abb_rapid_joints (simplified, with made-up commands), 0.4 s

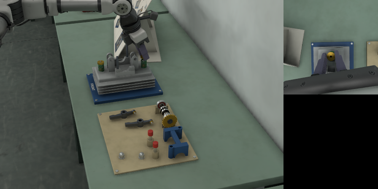R joints -60 93 91 91 95 71 156, 853 126 971, 35 -5 -94, -15 -99 0, 23. Torso joints 684. Base. Camera 82 -1001 1695, 47 69 -55, 83 -56 -1
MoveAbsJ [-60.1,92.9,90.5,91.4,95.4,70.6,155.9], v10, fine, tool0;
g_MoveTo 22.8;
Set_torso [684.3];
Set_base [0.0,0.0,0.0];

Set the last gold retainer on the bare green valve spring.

MoveAbsJ [-60.0,92.4,91.2,91.4,96.1,70.0,155.8], v30, fine, tool0;
g_MoveTo 0.0;
